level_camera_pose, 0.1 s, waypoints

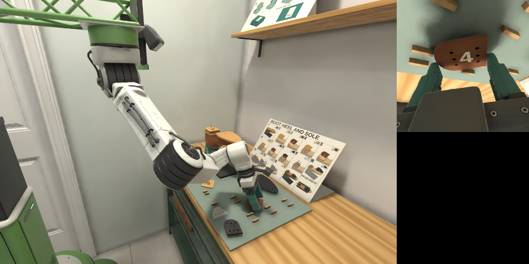R 253 517 597, 39 90 -18, 44 -1 90, 67. Base. Camera 1365, 1 35 94, 100 -2 0
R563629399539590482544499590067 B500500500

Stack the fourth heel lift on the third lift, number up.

R561617404532593481560495580058
